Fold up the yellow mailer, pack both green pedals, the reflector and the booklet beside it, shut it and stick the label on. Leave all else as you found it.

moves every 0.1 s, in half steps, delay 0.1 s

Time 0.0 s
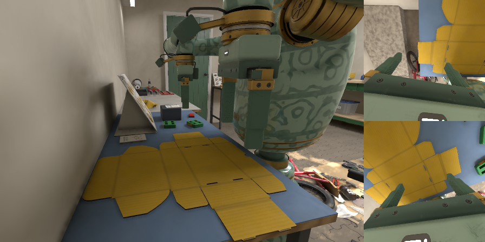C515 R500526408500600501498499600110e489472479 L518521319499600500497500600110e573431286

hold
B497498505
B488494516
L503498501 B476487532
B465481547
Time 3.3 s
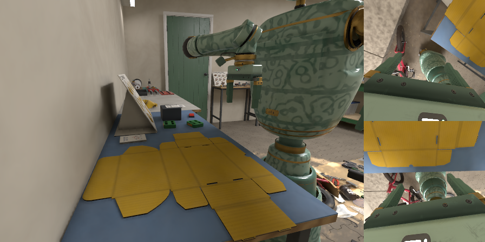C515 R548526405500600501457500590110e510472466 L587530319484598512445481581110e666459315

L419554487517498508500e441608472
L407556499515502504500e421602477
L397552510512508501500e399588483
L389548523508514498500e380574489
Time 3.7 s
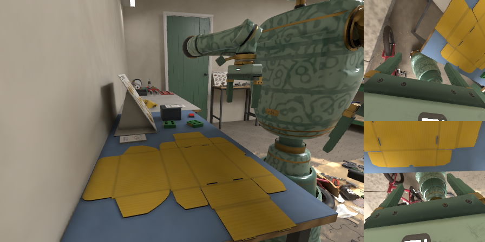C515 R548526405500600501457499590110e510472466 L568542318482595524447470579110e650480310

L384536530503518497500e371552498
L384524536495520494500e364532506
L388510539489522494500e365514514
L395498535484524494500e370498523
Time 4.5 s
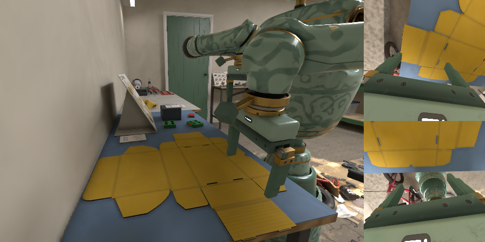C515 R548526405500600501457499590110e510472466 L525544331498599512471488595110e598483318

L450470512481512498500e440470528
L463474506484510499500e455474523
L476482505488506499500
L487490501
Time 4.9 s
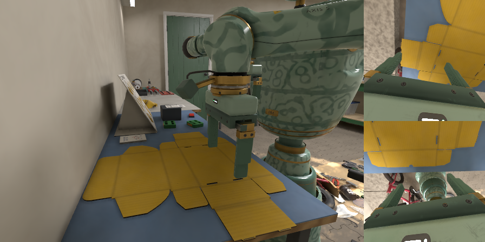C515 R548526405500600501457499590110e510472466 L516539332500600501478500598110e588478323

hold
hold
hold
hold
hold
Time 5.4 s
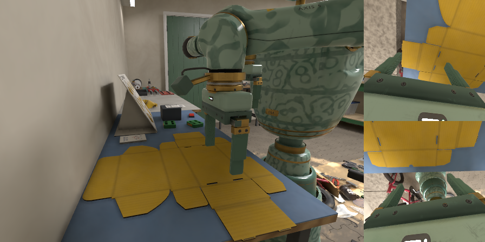C515 R548526405500600501457499590110e509472466 L516538332500600500478500598110e587478323

L503498501
hold
hold
L501498502
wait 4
R504500500501502497500
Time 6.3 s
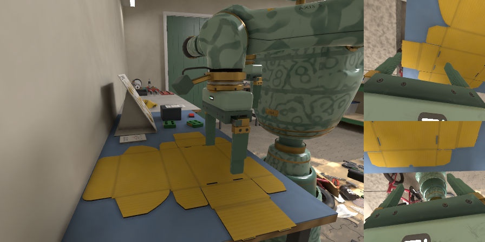C515 R548526405500600501457499590110e509472466 L516538333500600500478500598110e587478323

R512500501499506494500e499498503
R516500501499510489500e498496505
R521500502500512485500e498496505
R527502501501516482500e498498505
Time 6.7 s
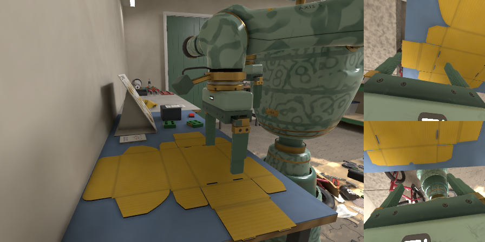C515 R550527405506600500462502593110e509472466 L516538333500600500478500598110e587478323

R530500499501522478500e498498505
R537496498503526472500e497496508
R540492497504530470500e497496508
R546488494506536464500e496496511
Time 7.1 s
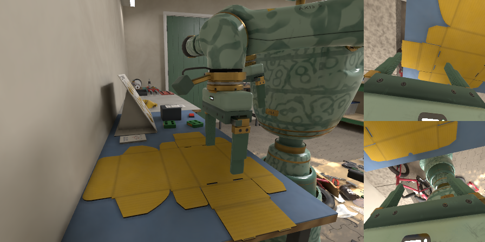C515 R558526405525597499482506598110e509471468 L516538333500600500478500598110e587478323

R550482490507540459500e495496513
R553474486510546456500e495496513
R552466480513554452500e494496516
R548458471516560449500e494496516
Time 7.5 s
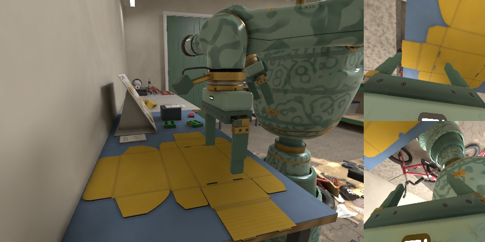C515 R569521402553585492517498599110e508470470 L516538333500600500478500598110e587478323

R540450464520564444500e496494515
R532440454525570440500e495494518
R519434445530574436500e494496520
R503432435533578429500e494498520
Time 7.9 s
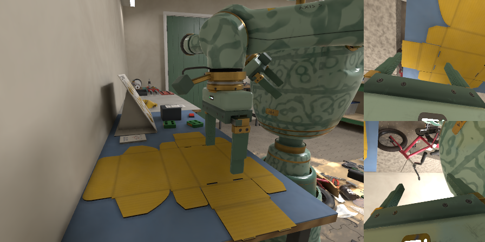C515 R576510392575560473555466576110e507468473 L516538333500600500478500598110e587478323

R482430427539582427500e494496520
R458434423542584423500e494496520
R434442420544586420500e495496522
R410452420547590416500e495496522
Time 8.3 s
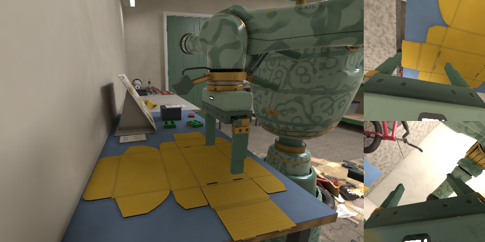C515 R570498378576535445557424530110e506467476 L516538333500600500478500598110e587478323

R388466429548592414500e496496524
R368486440547592410500e496496524
R354506455547592410500
R347528474545592411500
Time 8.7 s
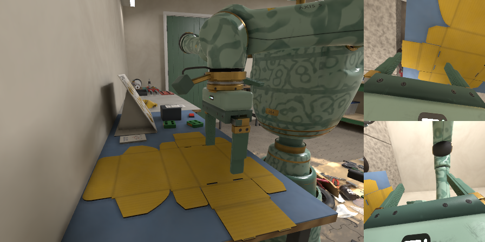C515 R542493363539522410489405472110e505464481 L516538333500600500478500598110e587478323

R344544495542594410500
R348560520539594413500
R359572543538594416500
R373580563536594421500
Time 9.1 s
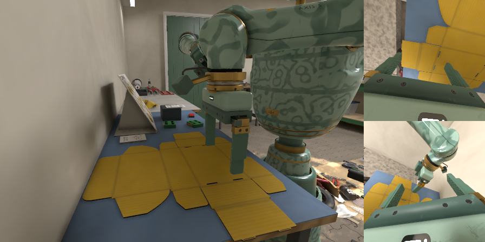C515 R510505366494539408419445482110e505464486 L516538333500600500478500598110e587478323

R393582578534590427500
R410582592532588432500
R431578603533584438500
R452572606531578444500
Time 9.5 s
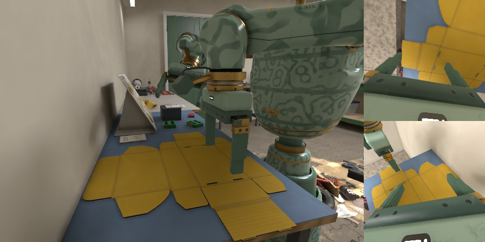C515 R490522384470569434406490533110e504463490 L516538333500600500478500598110e587478323

R469560605530572451500
R485548600530566455500e500494513
R496540597529560458500e500496513
R508534589526552461500e500498513
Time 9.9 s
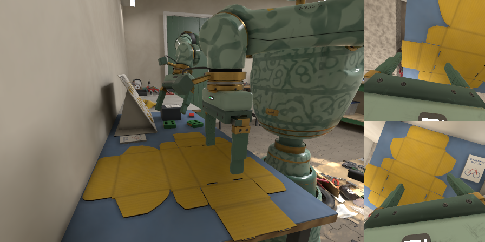C515 R486533405472590465432508573110e504462493 L516538333500600500478500598110e587478323

R513526580523546465500e500496515
R518520571523542469500e501498511
R520512561520536473500e501498511
R523508553520530476500e500500504
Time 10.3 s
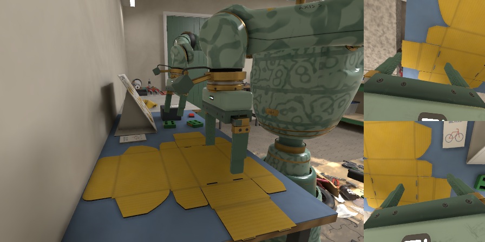C515 R489538421486598487460507591110e504462497 L516538333500600500478500598110e587478323

R521504545517524479500e500500504
R519502535515520484500e500500504
R514500526510516489500
R511498519507510492500
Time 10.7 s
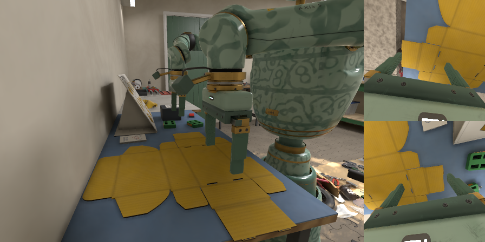C515 R493539428497600497474502597110e504462498 L516538333500600500478500598110e587478323

R508498512504506494500
hold
hold
hold
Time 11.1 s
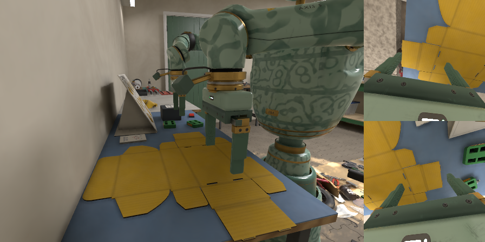C515 R494538430500600500478501598110e504461498 L516538333500600500478500598110e587478323

R489532494 L492530493
R477562489503498501466 L480560485500498500466
R473578484 L474574481
R473574484500498500460 L475570483499500503460
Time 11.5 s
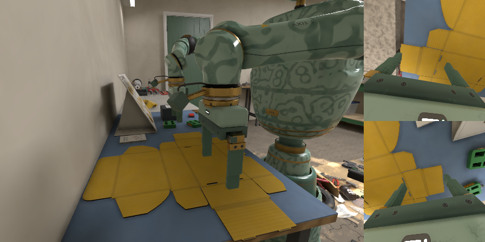C515 R490549428500600501477499597076e504468494 L513548330501600501477500597080e584483327

R477568489498500501465 L480564485499500503462
R482560491498500501460 L483558488499498503460
R485546492499498503468 L487546491498500501467
R490532492499498503485 L490534492498500501470
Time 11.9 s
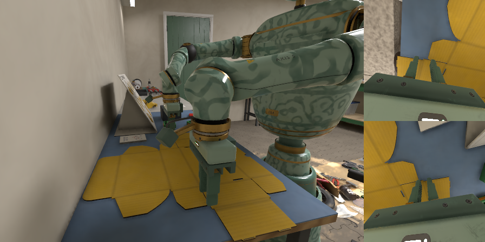C515 R486562426501600501477499597008e505477489 L509561327500600500477500597009e579490334

R494524496 L493524494
R497524497 L496522495
R497524499500500500500 L499524498
R497520499 L498522501
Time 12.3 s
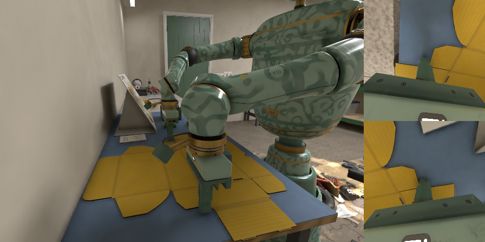C515 R485567425500600501476499597000e505481487 L508566326500600500477500597000e577492338

R500512500 L500512500
hold
hold
R502508495 L498504510
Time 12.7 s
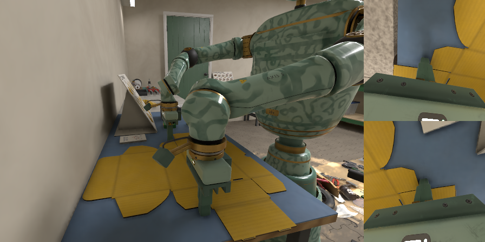C515 R485567425500600500476500597000e506481486 L508567326500600500477500597000e576493338

R504504489 L495500518
R503502488 L495498518
L497492508503500501500
L500484504508500503500
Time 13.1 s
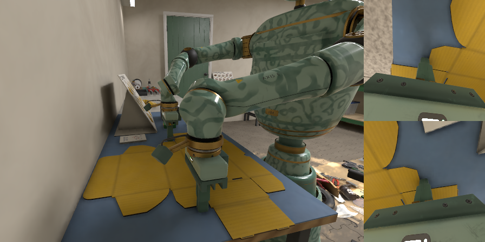C515 R485567424500600501476499597000e506481485 L507567329500600500477500597000e576493338

L499474507515500504500
L495466513527500505500
L494460520535500508500
L492460530538500511500
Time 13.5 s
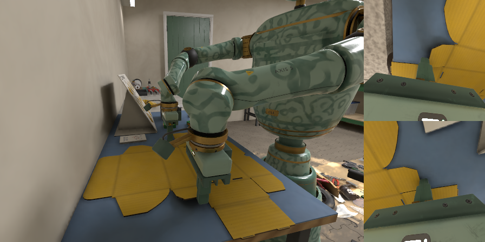C515 R485567424500600502476498597000e506481485 L507560331496599516477483596000e579491335

L491464537537502509500
L489472547532502507500
L487484552522500505523
L487500548500500500500e497498503
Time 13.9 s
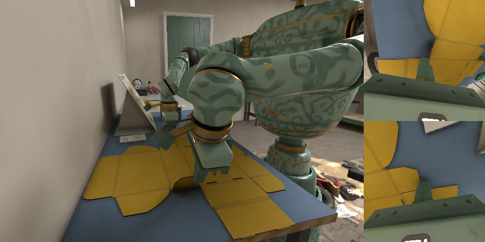C515 R485567424500600502476498597000e506481485 L505553337491593536479463590000e580491334

L490514540480500496531e492492506
L493518532471500494500
L493524532470500492500
L493534532477500493500
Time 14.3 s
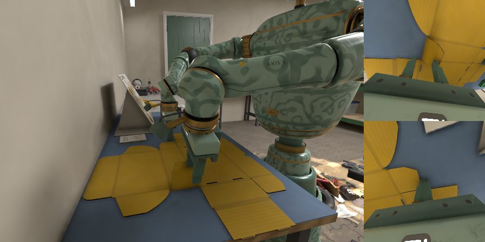C515 R485567424500600501476499597000e506481485 L503556346494597523477477595040e578490335

L495540531486500498500
L497542521493500499500
L497534512
L498520505
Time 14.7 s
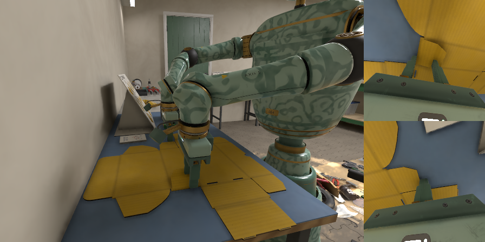C515 R485567424500600501476499597000e506481485 L502565351497599513477486596040e574493341

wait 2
R502502495
R503502492 L502508499
R503500492 L502510499
R504494489497500499500
R504486489490500498500
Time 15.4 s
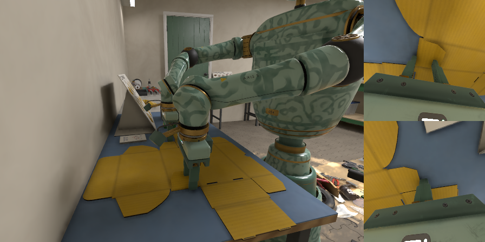C515 R485567424500600501476499597000e506481485 L502565351496599513477486596040e574494342

R505474487482500495500
R505466482472500493500
R506460475465500490500
R509460467460500490500
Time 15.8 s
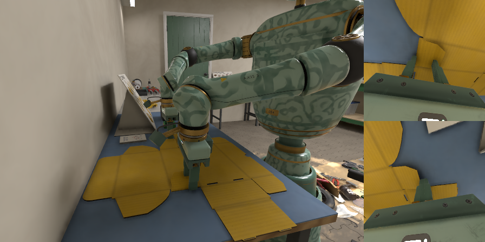C515 R485563422502600491476509597000e505480490 L502565351496599513477486596040e574494342

R512464459462500489500 L502510504
R514474449468500493500
R515486447480500494523
R513498452500500500500
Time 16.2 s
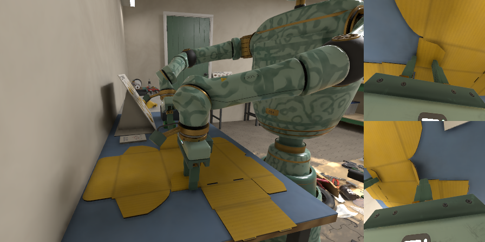C515 R487555415508594466478535591000e505482499 L502565351496599513477487596040e574494342

R509506463520500504522
R509518467529500506500
R507524468530500508500
R508534470523500507500
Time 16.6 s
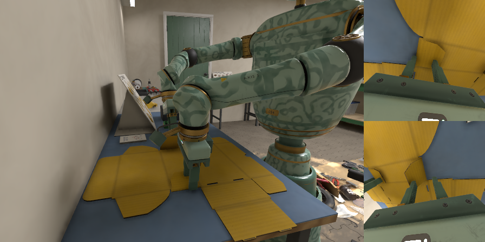C515 R489557407507597475477526594040e506481486 L502565351496599513477486596040e574494342

R506538471515500504500
R505536478 L502508504
R503528488 L502506504
R502514495 L502504504
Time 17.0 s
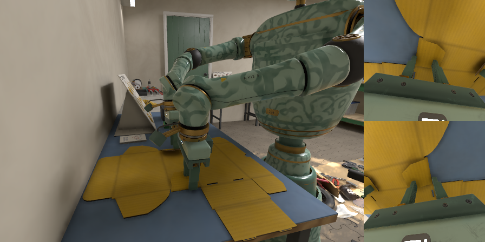C515 R491565400504599487476513596040e509485472 L502565351496599513477486596040e574493342

hold
hold
R500502500
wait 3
R501494502 L503498503
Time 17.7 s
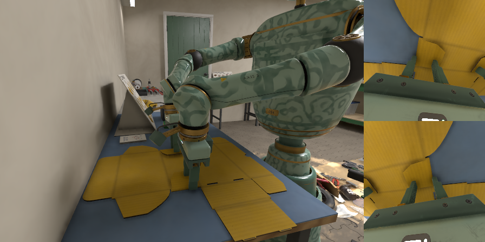C515 R491566400503599487476514596040e510485471 L502565351496599513477486596040e574493342

R507458506e488464512 L510462502
R519424513500500500476 L522424501500500500477
R549432526 L554428503
R578466539502500499474 L586462504500500500474
